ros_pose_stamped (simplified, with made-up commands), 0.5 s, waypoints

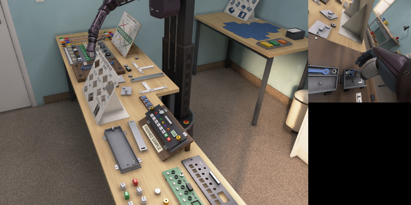R 513 -234 865, 4 4 -100, 70 71 6, 16, tips 12 25 104, 20 54 106, 6 54 106, -8 34 55, -18 32 50. Base. Camera 1303 1505 1707, -51 -66 -55, -79 62 0
pose: {position: {x: 0.5127, y: -0.2343, z: 0.8650}, orientation: {x: 0.380, y: 0.925, z: 0.025, w: 0.012}}
gripper: {position: 0.0165}
thumb: {thumb_x: 0.0123, thumb_y: 0.0252, thumb_z: 0.1041}
index: {index_x: 0.0204, index_y: 0.0540, index_z: 0.1055}
middle: {middle_x: 0.0056, middle_y: 0.0545, middle_z: 0.1057}
ring: {ring_x: -0.0079, ring_y: 0.0336, ring_z: 0.0553}
little: {little_x: -0.0178, little_y: 0.0323, little_z: 0.0496}
base: {forward: 0.0000, left: 0.0000, turn_left: 0.000}

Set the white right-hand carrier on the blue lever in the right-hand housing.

pose: {position: {x: 0.4328, y: -0.1979, z: 0.8687}, orientation: {x: 0.095, y: 0.995, z: 0.021, w: 0.002}}
gripper: {position: 0.0346}
thumb: {thumb_x: 0.0124, thumb_y: 0.0165, thumb_z: 0.1050}
index: {index_x: 0.0203, index_y: 0.0626, index_z: 0.1055}
middle: {middle_x: 0.0056, middle_y: 0.0631, middle_z: 0.1057}
little: {little_x: -0.0175, little_y: 0.0324, little_z: 0.0491}
